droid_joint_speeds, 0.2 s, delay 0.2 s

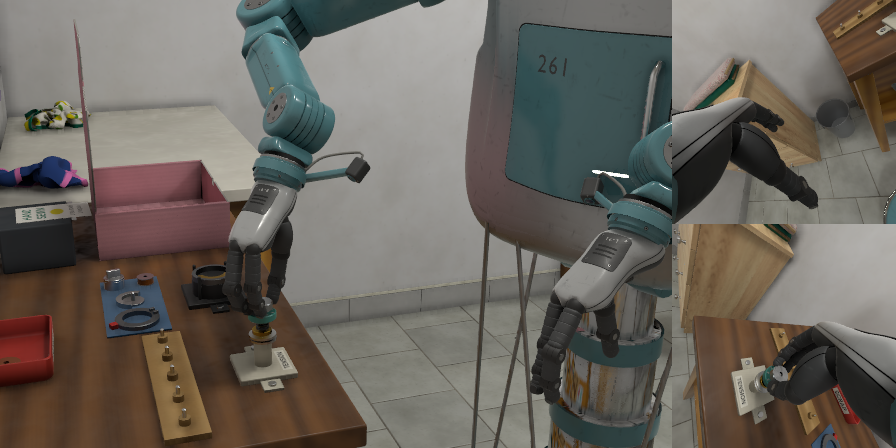R joints 56 62 -87 121 25 -52 62, 412 -226 892, -1 0 -100, 96 29 -1, 21, tips 15 30 124, 24 64 125, 6 67 125. L joints -4 25 -47 140 -19 -92 49, 280 120 899, 0 0 -100, -100 0 0, 96, tips 15 12 123, 21 -106 124, 4 -106 125. Torso joints 382. Camera 952 517 1306, -63 -71 -33, -75 66 0

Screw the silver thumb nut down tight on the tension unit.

[-0.17, -0.36, 0.18, -0.04, -0.14, -0.95, 0.80, 0.94, 0.002, -0.006, -0.001, 0.001, 0.007, -0.001, 0.000, 0.000, 0.000, 0.00, -0.01, -0.01, 0.00, -0.02, -0.01, 0.00, 0.00, 0.000, 0.000, 0.000, 0.000, 0.000, 0.000, 0.000, 0.000, 0.000, 0.000]
